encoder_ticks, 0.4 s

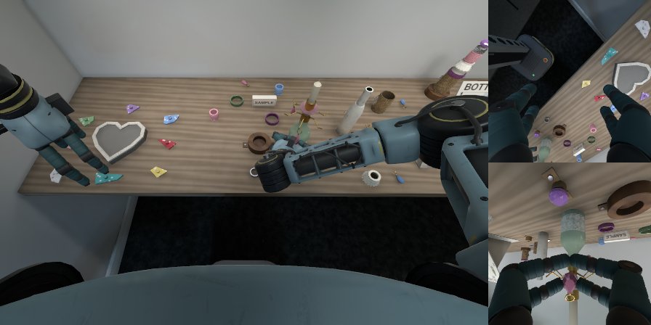R joints 78 25 -119 111 21 -100 41, 487 -153 149, 73 -41 -55, 49 87 -2, 0, tips 18 -6 108, 19 7 108, -19 16 109, -19 -16 109. L joints 82 89 -68 133 100 -101 -93, 335 322 330, -1 0 -100, 74 67 0, 96, tips 18 56 131, 19 -56 131, -19 -56 131, -19 56 131. Torso joints 776. Base. Head 0 60. Camera 120 2 679, 50 0 -87, 0 -100 0
2937,2336,692,3313,2283,909,2509,0,18,-6,108,19,7,108,-19,16,109,-19,-16,109,2985,3061,1275,3560,3184,900,989,96,18,56,131,19,-56,131,-19,-56,131,-19,56,131,776,0,0,2048,2049,2733

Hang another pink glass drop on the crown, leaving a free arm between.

2925,2327,687,3273,2268,940,2506,0,18,-5,107,19,6,107,-19,14,107,-19,-14,108,2985,3062,1275,3559,3185,901,988,96,18,56,131,19,-57,131,-19,-56,131,-19,57,131,776,0,0,2048,2049,2732
